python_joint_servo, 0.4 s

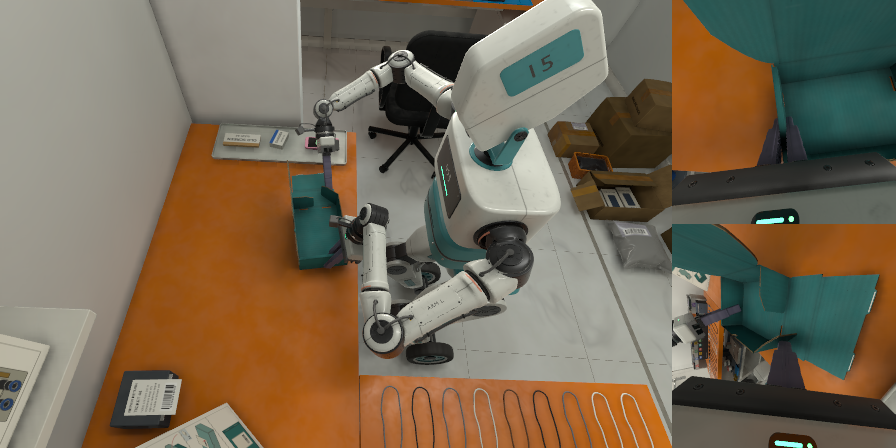R joints 77 62 -95 90 -45 63 1, 437 -191 791, -11 74 -66, 10 -66 -75, 0. L joints 69 29 -86 122 -134 98 98, 433 91 777, 42 6 -90, 15 -99 0, 9. Torso joints 268. Base. Camera 461 603 1793, -4 -54 -84, -100 -1 5
right.servo_j([1.337, 1.082, -1.663, 1.577, -0.791, 1.106, 0.014])
right.gripper.move(0.000)
left.servo_j([1.211, 0.509, -1.500, 2.130, -2.332, 1.712, 1.702])
left.gripper.move(0.009)
torso.move(0.268)
base.move(0.000, 0.000, 0.000)

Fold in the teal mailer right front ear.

right.servo_j([1.357, 0.864, -1.663, 1.430, -0.793, 1.136, 0.088])
right.gripper.move(0.004)
left.servo_j([1.214, 0.511, -1.496, 2.131, -2.322, 1.708, 1.690])
left.gripper.move(0.000)
